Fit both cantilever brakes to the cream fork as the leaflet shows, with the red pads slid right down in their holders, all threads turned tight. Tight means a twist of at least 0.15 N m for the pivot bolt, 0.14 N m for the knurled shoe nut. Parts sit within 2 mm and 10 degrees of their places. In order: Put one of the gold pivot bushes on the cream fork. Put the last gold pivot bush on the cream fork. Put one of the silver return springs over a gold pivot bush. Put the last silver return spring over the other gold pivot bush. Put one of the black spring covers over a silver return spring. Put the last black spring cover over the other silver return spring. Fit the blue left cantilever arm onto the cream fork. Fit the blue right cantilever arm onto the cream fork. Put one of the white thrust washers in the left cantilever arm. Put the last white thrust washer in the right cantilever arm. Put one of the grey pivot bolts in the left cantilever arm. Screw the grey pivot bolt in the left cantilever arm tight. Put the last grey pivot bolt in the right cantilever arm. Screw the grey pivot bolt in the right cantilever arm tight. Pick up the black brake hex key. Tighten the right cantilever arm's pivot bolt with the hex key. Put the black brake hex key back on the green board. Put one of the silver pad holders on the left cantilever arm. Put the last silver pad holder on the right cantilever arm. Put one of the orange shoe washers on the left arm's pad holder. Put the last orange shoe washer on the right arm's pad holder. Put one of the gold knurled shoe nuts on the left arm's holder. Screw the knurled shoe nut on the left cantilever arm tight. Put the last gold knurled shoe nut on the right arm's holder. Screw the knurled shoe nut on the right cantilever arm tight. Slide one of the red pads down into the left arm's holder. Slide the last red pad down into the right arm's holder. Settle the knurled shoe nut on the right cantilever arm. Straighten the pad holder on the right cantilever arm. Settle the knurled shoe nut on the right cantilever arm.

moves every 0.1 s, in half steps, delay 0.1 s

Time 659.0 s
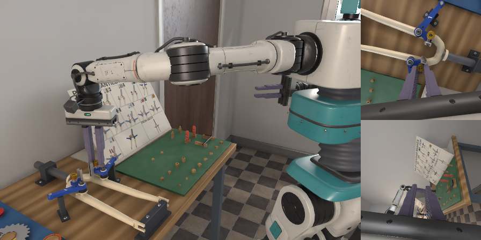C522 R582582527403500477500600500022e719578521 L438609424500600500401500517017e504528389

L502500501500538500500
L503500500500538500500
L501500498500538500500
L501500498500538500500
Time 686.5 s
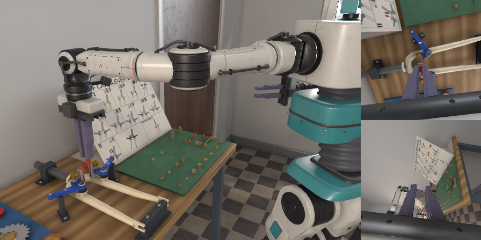C522 R582582527403500477500600500022e719578521 L435600417500600500584500446009e504530388

L500512500
L500512500
L500510500
L500510500
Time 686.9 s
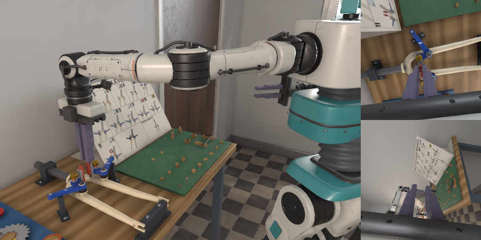C522 R582582527403500477500600500022e719578521 L435603417500600500584500446009e504530388

L500512500
L500512500
L500508500
hold
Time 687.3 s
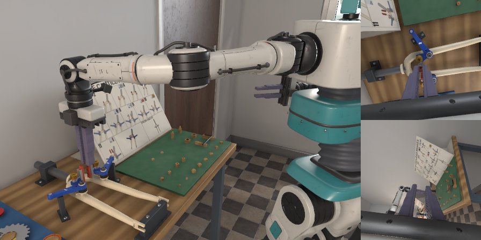C522 R582582527403500477500600500022e719578521 L435605417500600500584500446009e504531389

hold
L500502500500500500515
hold
hold
hold
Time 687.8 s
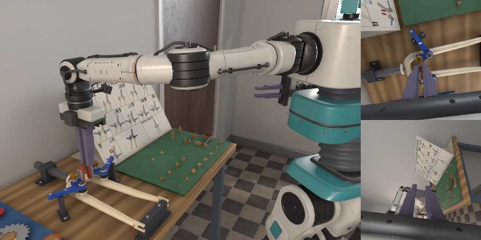C522 R582582527403500477500600500022e719578520 L435606417500600500584500446019e504531389

hold
hold
L500490500
L500474500
L505452496
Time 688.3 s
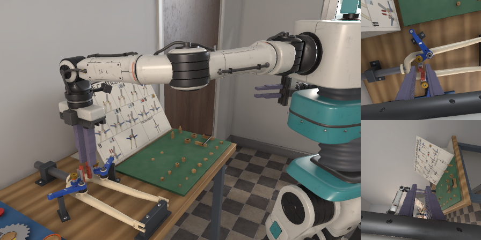C522 R582582527403500477500600500022e719578520 L435603417500600500584500446024e504530388

L516430492e513502482
L522428487
L525442486500500500500
L520464490
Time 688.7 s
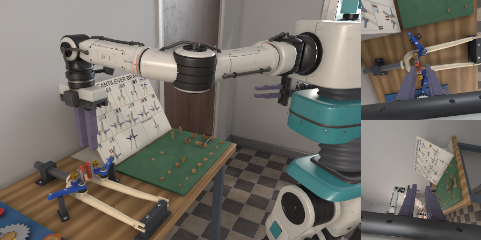C522 R582582527403500477500600500022e719578521 L438590415500600500584500446024e506530385

L509486494
hold
hold
hold
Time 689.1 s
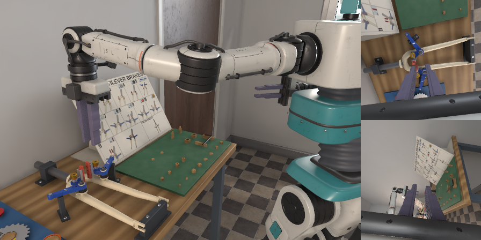C522 R582582527403500477500600500022e719578521 L440587414500600500584500446024e508530383

L499502504500482500500
L498506509500462500500
L499508512500444500500
L499510512500432500500
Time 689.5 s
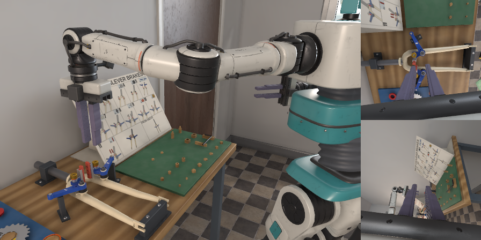C522 R582582527403500477500600500022e719578521 L440588415500600500593500463024e508530383

L497510510500422500500
L497512510500416500500
L499514512500408500500e498506506
L498516513500404500500e498512506
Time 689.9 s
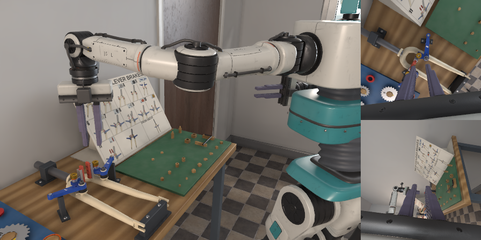C522 R582582527403500477500600500022e719578521 L439590417500600500597500524024e507530384

L498518513500400500500
L498520513500396500500
L499522512500396500500
L499522512502398501500
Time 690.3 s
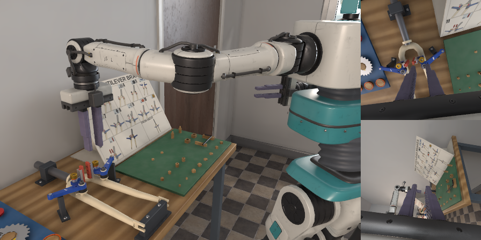C522 R582582527403500477500600500022e719578521 L439595420500600499552500585024e506531386

L500520510502400501500
L498518509500402500500e499506504
L500516507500406500500e496508505
L499514504500412500500
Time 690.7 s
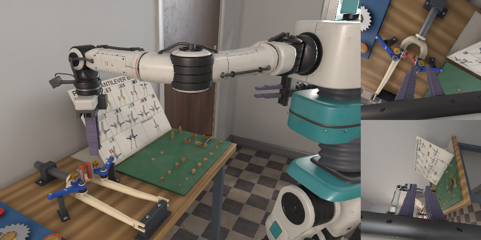C522 R582582527403500477500600500022e719578521 L439599422500600499479500598024e505531387

L500514503500420500500
L499514502502430501500
L499512502502446501500
L500510500500462500500
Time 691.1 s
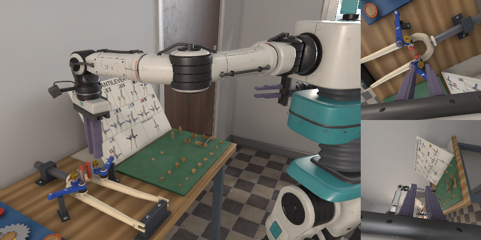C522 R582582527403500477500600500022e719578521 L439602423500600500427500568024e505531387

L500508500500480500500
hold
hold
L500498500500500500500
hold
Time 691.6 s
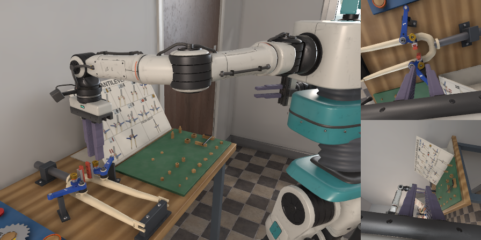C522 R582582527403500477500600500022e719578521 L439603423500600500421500561024e505531387

L500502500
L500508500
L500516500
L500520500
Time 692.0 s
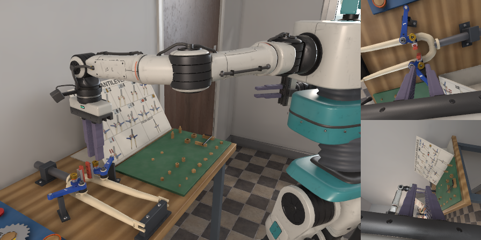C522 R582582527403500477500600500022e719578521 L439605423500600500421500561024e505531387

L500520500
L500516500
L500512500
L500508500
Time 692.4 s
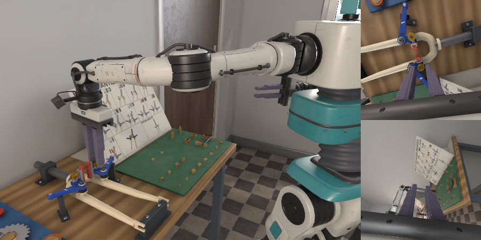C522 R582582527403500477500600500022e719578521 L439608423500600500421500561024e505531388

hold
hold
hold
L500498500501500498476
hold
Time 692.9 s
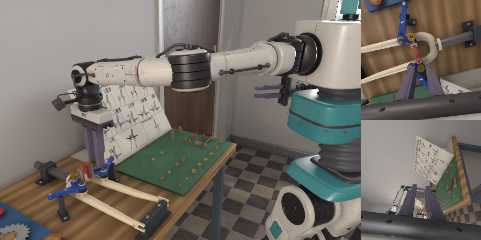C522 R582582527403500477500600500022e719578521 L439609423500600500421500561024e504531388

hold
hold
hold
hold
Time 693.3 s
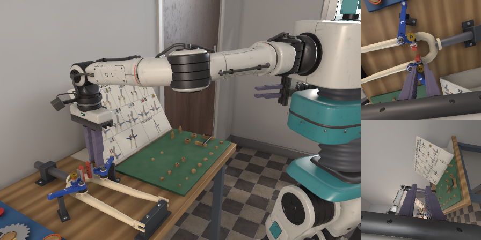C522 R582582527403500477500600500022e719578521 L439609423500600500421500561016e504531388

L500502500500492500500
L500502500500478500500
L502502501500470500500e500504500
L499502502500468500500
L499500502500468500500
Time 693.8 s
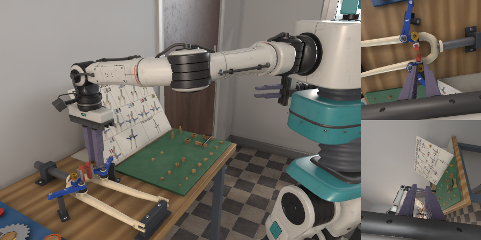C522 R582582527403500477500600500022e719578521 L438609423500600500413500550017e504532388

L500500500500466500500
L500500500500466500500
L498500499500468500500
L498500499500468500500
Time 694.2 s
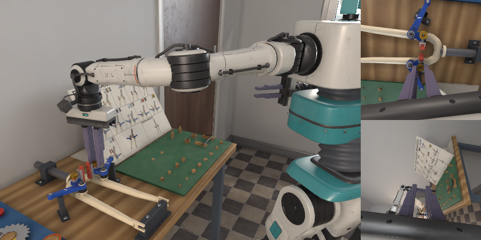C522 R582582527403500477500600500022e719578521 L438609423500600500404500527016e504531388

L498500499500468500500
L500500500500474500500
hold
hold
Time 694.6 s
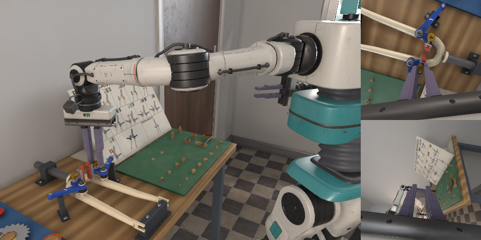C522 R582582527403500477500600500022e719578521 L438609423500600500400500504016e504531389

hold
L501502498500500500510
hold
hold
L500500500
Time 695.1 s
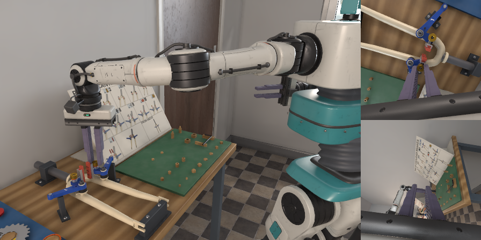C522 R582582527403500477500600500022e719578521 L438609423500600500400500504026e504531388

L499496502
L499488502
L500484500e500508500
L500482500
